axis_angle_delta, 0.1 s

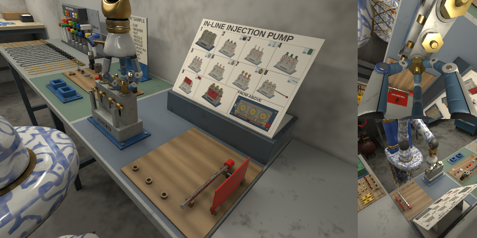R 411 43 989, 1 -1 -100, 100 -7 1, 26, tips 0 -22 145, 18 10 145, -18 11 146. Base. Camera 110 -453 1237, 63 56 -54, 69 -72 7

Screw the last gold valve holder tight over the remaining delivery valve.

position: -0.1 0.1 0.3; rotation: 0.02 -0.01 -1.00 25.0; gripper: 1.1; thumb: 0.0 1.5 -0.7; index: -1.8 -1.0 -1.0; middle: 1.9 -1.3 -1.1
base: 0.0 0.0 0.0
